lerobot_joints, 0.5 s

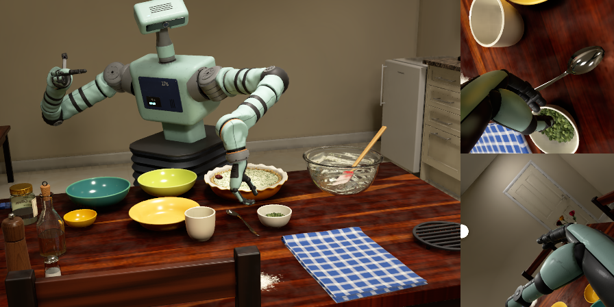R joints 45 53 -11 132 68 -36 123, 469 -73 1168, -3 98 17, 100 3 1, 81, tips 13 -10 103, 18 89 104, 3 90 105. L joints 67 95 -75 85 108 -80 17, 438 582 844, -54 38 -75, -80 6 60, 16, tips 13 -25 105, 17 -54 106, 4 -53 105. Torso joints 182. Camera 1725 1348 1405, -81 -52 -28, -54 84 -3
{"right_j1.pos": 44.9, "right_j2.pos": 52.5, "right_j3.pos": -10.8, "right_j4.pos": 132.0, "right_j5.pos": 68.0, "right_j6.pos": -36.0, "right_j7.pos": 123.2, "right_grip.pos": 100, "right_thumb_x.pos": 12.6, "right_thumb_y.pos": -10.3, "right_thumb_z.pos": 103.3, "right_index_x.pos": 17.8, "right_index_y.pos": 89.0, "right_index_z.pos": 104.3, "right_middle_x.pos": 3.4, "right_middle_y.pos": 89.6, "right_middle_z.pos": 105.3, "left_j1.pos": 66.6, "left_j2.pos": 95.4, "left_j3.pos": -74.6, "left_j4.pos": 84.9, "left_j5.pos": 108.3, "left_j6.pos": -80.2, "left_j7.pos": 16.6, "left_grip.pos": 20, "left_thumb_x.pos": 13.1, "left_thumb_y.pos": -25.2, "left_thumb_z.pos": 105.0, "left_index_x.pos": 17.4, "left_index_y.pos": -53.6, "left_index_z.pos": 105.7, "left_middle_x.pos": 3.8, "left_middle_y.pos": -53.5, "left_middle_z.pos": 105.1, "t1.pos": 182.0}

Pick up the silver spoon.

{"right_j1.pos": 44.9, "right_j2.pos": 52.5, "right_j3.pos": -10.8, "right_j4.pos": 132.1, "right_j5.pos": 68.0, "right_j6.pos": -36.0, "right_j7.pos": 123.2, "right_grip.pos": 100, "right_thumb_x.pos": 12.6, "right_thumb_y.pos": -10.3, "right_thumb_z.pos": 103.3, "right_index_x.pos": 17.8, "right_index_y.pos": 89.0, "right_index_z.pos": 104.3, "right_middle_x.pos": 3.4, "right_middle_y.pos": 89.6, "right_middle_z.pos": 105.3, "left_j1.pos": 61.6, "left_j2.pos": 91.1, "left_j3.pos": -67.2, "left_j4.pos": 70.3, "left_j5.pos": 133.6, "left_j6.pos": -78.2, "left_j7.pos": -25.7, "left_grip.pos": 20, "left_thumb_x.pos": 12.8, "left_thumb_y.pos": -24.9, "left_thumb_z.pos": 105.0, "left_index_x.pos": 17.4, "left_index_y.pos": -53.6, "left_index_z.pos": 105.8, "left_middle_x.pos": 3.8, "left_middle_y.pos": -53.5, "left_middle_z.pos": 105.8, "t1.pos": 182.0}
